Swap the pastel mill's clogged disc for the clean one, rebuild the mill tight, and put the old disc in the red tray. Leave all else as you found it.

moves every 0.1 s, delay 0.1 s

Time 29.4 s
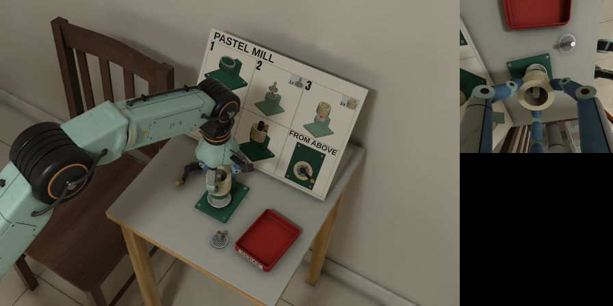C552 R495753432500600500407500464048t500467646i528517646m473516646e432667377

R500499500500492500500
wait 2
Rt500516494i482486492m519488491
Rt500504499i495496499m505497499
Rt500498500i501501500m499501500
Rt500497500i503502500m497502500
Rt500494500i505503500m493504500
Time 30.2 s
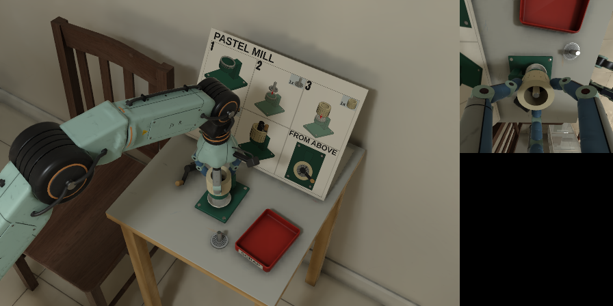C552 R495753432500600500413500451051t500466646i529517647m472517647e432667377

Rt500491500i508504500m490505500
Rt500494500i506503500m493504500
Rm496502500
R500500500500506500500m499500500
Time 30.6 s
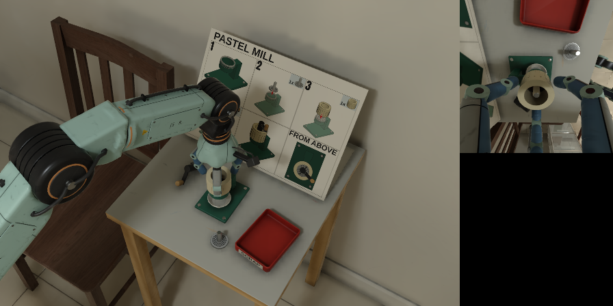C552 R495753432500600500413500451068t500458646i536521647m464521647e432667377

R500500500500524500500
R500501500500541500500
R500501500500548499500
R500501500501548499500
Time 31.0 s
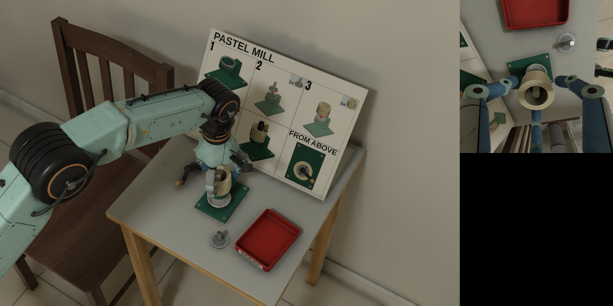C552 R495753432500600500401500483069t500457646i537521647m463521647e433667377

R500500500501548500500
R501500500500543500500
R500500500500524500500
hold
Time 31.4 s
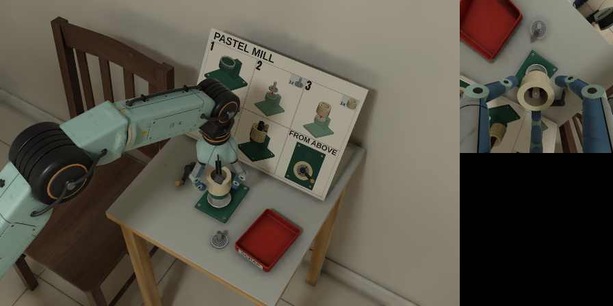C552 R495753432500600500414500551069t500457646i537521647m463521647e432667377

hold
hold
R501500500500500500500t500505500i496498500m505498500
hold
